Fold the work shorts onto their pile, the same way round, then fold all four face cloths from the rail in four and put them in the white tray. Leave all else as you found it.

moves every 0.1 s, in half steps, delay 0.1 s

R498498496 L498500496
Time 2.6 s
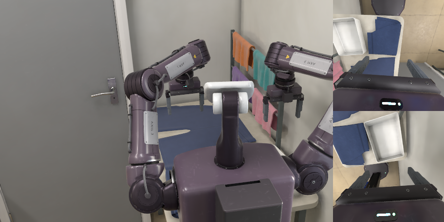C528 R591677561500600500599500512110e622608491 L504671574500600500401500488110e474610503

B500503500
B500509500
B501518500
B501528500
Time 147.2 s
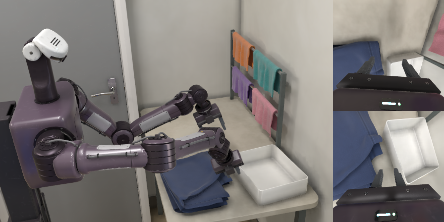C528 R548736559531586541594465502031e481650476 L537726620534594506592466517080e436706598

L487504505499498503525
L477510512498498505500
L471516518497498508500
L467520519498498510500
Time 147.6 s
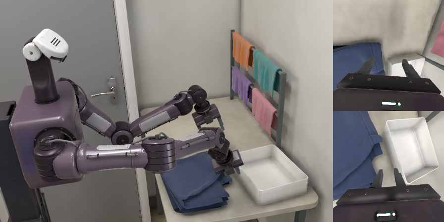C528 R548736559531586542594465502031e481650476 L534727622531595506593469518080e434707599

L465522519498498510500
L463526520497496511500
L461530520498496513500
L462532518498496513500
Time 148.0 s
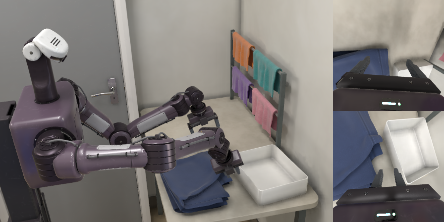C528 R548736559531586542594465502031e481650476 L527733627523597504595477521105e431709601

L461536512496496514500
L463538506496496514500
L467538502498496513500
L469540496498498513500
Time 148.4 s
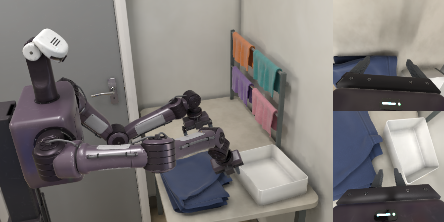C528 R548736559531586541594465502031e481650476 L519742630513599502596487525105e428712601

L469542493498498510500
L472544494499498507500
L475542495498500505500
L477540494498500505500
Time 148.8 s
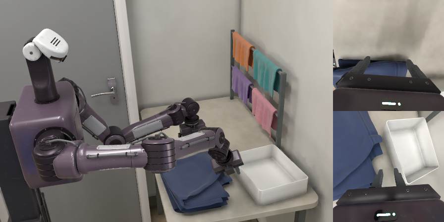C528 R548736559531586541594465502031e481650476 L513751629506600501596494526105e424714600

L479538495500500504500
L482536496500500504500
L484532495498500505500
L489526497500500504500
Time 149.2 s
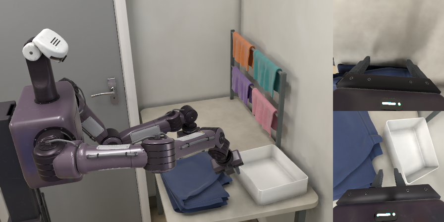C528 R548736559531586541594465502031e481650476 L509760628502600500597498526105e422716600

L492514497
hold
hold
L499498498
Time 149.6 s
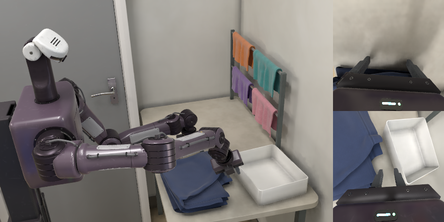C528 R548736559531586542594465502031e481650476 L508763628500600500597500526105e421716600

hold
hold
L499498494
L500498491
L499498489
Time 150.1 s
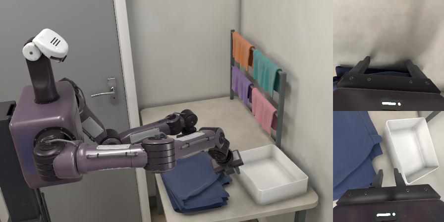C528 R548736559531586541594465502031e481650476 L508763627500600500597500526105e421716599

L498498488
L500498487
L501498486
L501498486
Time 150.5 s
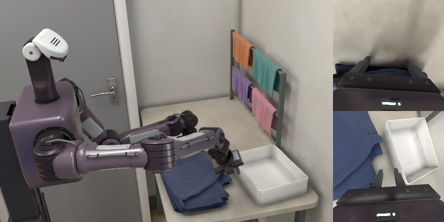C528 R548736559531586541594465502031e481650476 L508763624500600500597500526105e421716599

L500498487
L500498487
L501498486500502500500
L502498483500504500500
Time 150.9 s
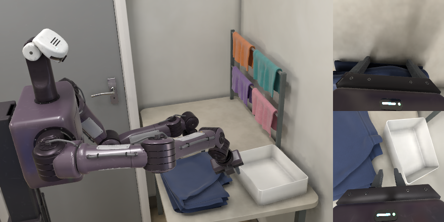C528 R548736559531586541594465502031e481650476 L509763622500600500597500526105e421716598

L501498481500504500500
L502498483500504500500
L502498483498506501500
L504498482498506501500
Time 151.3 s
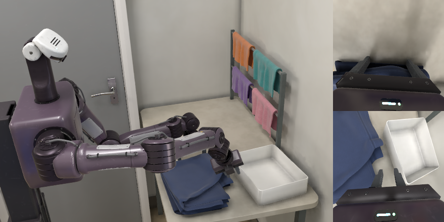C528 R548736559531586541594465502031e481650476 L510763619500600500597500523105e422716597

L505500484500504500500
L505500484500504500500
L504500486500506500500
L504500486
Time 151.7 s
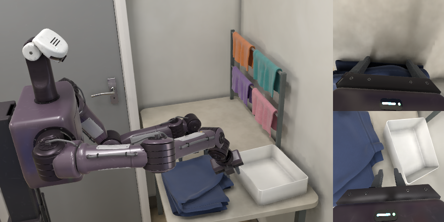C528 R548736559531586541594465502031e481650476 L511763616500600500598500519105e423716596

L505500488500504500500
L507500487500504500500
L505500488499504498500
L503500489499504498500
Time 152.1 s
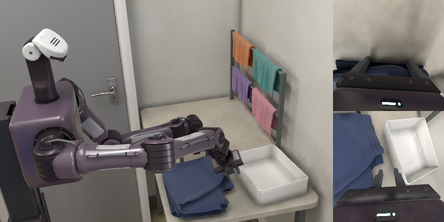C528 R548736559531586541594465502031e481650476 L513763614500600500599500516105e424715596

L504500491500504500500
L504500491
L503502492500502500500
L503502494
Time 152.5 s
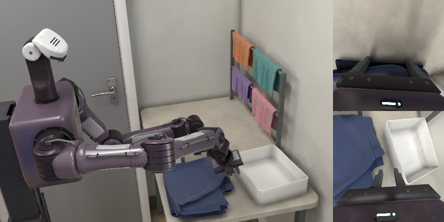C528 R548736559531586541594465502031e481650476 L514763613500600500599500515105e425714596

L503500494500504500500
L502500495
hold
hold
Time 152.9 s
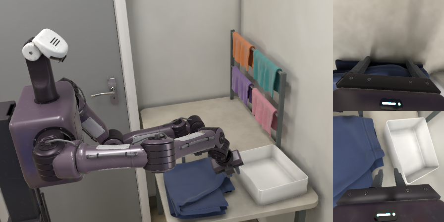C528 R548736559531586541594465502031e481650476 L515763612500600500599500513105e425714595

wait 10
R496498497500500500519 L497500499500500500460
R495494494499500498500 L498496505500500500460
R491488491496502497500 L496490514500500500460
R489482488496504497500 L496482518
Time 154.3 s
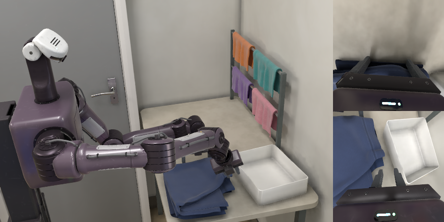C528 R548735559532586541593465502031e481649475 L515763613500600500599500513105e425714596

R486478487496504497500 L494476519499500498460
R485478485495502498500 L497470515499500498463
R484476483494502497500 L498464510501500497500
R485474481494504497500 L503456505503500492500
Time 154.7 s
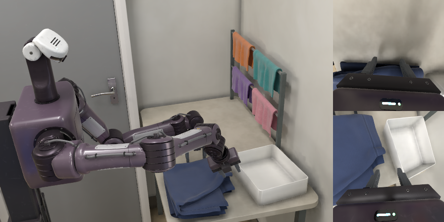C528 R545731556534586537593463501050e480645471 L514757616501600500599499513065e425714597

R482476482492504497500 L504450500504500486500
R482474482492504497500 L505444497503500485500
R484474482494504497500 L507438496501500486500
R484474483494504497500e496478497 L510434493501500486500e508496507
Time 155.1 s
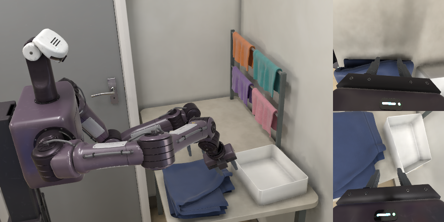C528 R542725552537587531592460500050e479640468 L516746617511599502599489513049e424715596

R484478483494504497500e496476502 L512432489503500485500
R485478485494504497500e498486501 L512434489502500487500
R485480485495504498500e498488501 L511436487502500490500
R489484488495502498500e498492501 L512442485502500490500
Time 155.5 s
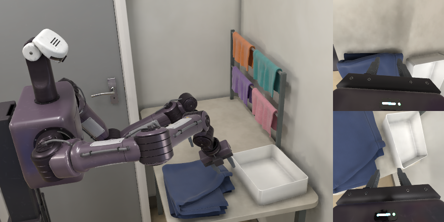C528 R539720549540588526591458500050e478636467 L519731615521598504597479513049e426714598

R490486489496502497500e499494503 L509452486503500492500
R493490495 L504472491
L501488497499500498500
hold
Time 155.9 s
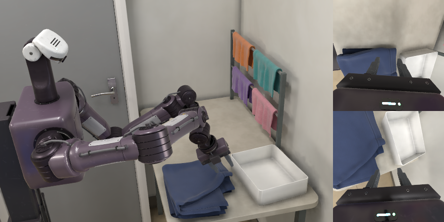C528 R538718547542588523590457499050e478634466 L521723612525597505596474512049e428713598

L497500499
hold
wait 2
L496498500
hold
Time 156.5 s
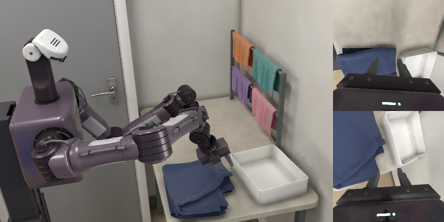C528 R538718547542588523590457499050e478634466 L521723612526597504596474513049e427713598

L497498499
hold
hold
R497496490498502496500 L501496488500500496500
R496494484498502492500 L502492478502502490500
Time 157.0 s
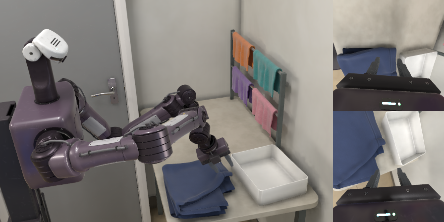C528 R538718546543588523590456499050e478634466 L521723611527596504595473513049e427713598

R495490478497502490500 L504488473501504486500
R493490474498504488500 L505486470499502485500
R493490474497504486500 L506488468499502485500
R494490471497504486500 L506486465500504482500
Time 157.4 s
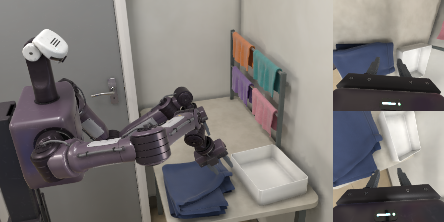C528 R537716541551584520585448498050e477633461 L522720605537593504592463511049e424715595

R496488471497506486500 L507486462501504481500
R495488469496506484500 L508484460500504479500
R494488467495506482500 L509484457500504478500
R492486463495506482500 L508482455500504478500
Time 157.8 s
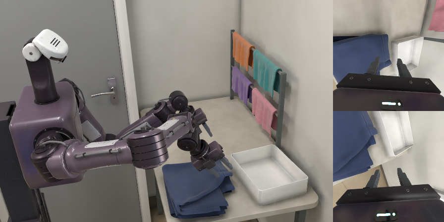C528 R536714534562577515578438496050e475632457 L525717596551586503585449508049e420718591

R492486463494506480500e493488486 L510482454501506477500
R494486463496506480500 L512482453500506475500
R492486463496506480500 L511482451500504475500
R491486462494506480500 L510482450500504475500
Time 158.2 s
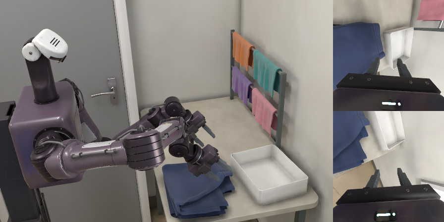C528 R535711526573567510568427495050e473630452 L527714585566575501575434504049e414720590

R493486461494506480500 L511482451500506475500
R493486461496506480500 L509482452499506476500
R493486461496506480500 L509482452499504476500
R492486463494506480500e498496496 L509482452500504475500e488504499
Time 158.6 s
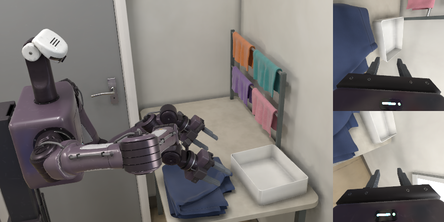C528 R534708517583555505556417495050e472630448 L530710575579561498561421502049e410722591

R493486465494506480500 L510482454500506475500e491504496
R492486468494506480500 L509482457500506478500e492502497
R493486465495506482500 L509484457500504478500e496500500
R494488467496506484500 L508484460500504479500
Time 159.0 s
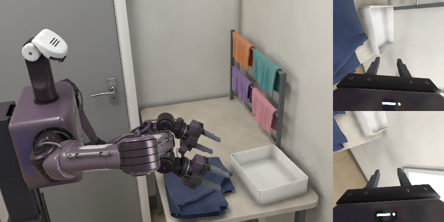C528 R533705509590543499543410496050e471630447 L533706565588546496546411500049e408722591

R493490470496506484500 L507486462501504481500
R493490474496506484500 L506486465501504481500
R494490476497504486500 L507486469500504482500
R493490479498504488500 L506488472499502485500
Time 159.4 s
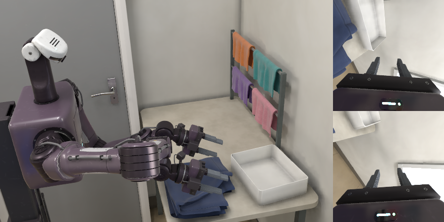C528 R532703503594532495532405497050e471633445 L535703557594534493534406498049e408722591

R492490481496504488500e497528486 L502490474500502487500
R494492485497504490500e496530484 L502490478501502488500
R496494493e499514494 L500494487501502493500
Re500498504
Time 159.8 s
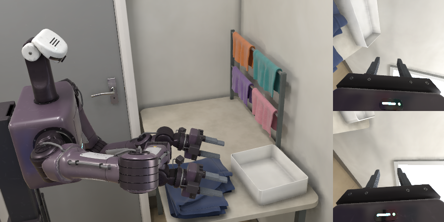C528 R532702499596526492526403497050e470638441 L536702552596526492526403497049e408722591

hold
L497498504
hold
hold
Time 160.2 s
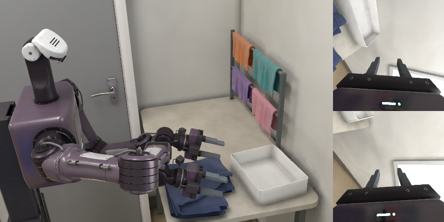C528 R532702499596526492526403498050e470638441 L536702552596526492526403497049e408722591

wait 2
L497498504
R496498505 L498498505
hold
R496498505
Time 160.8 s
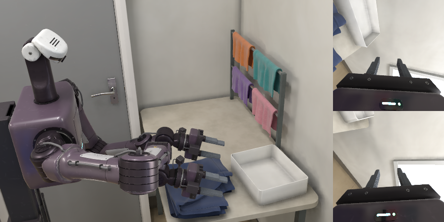C528 R532702499596526492526403497050e470638441 L536702552596526492526403497049e408722591

hold
hold
B502502501
B506506503
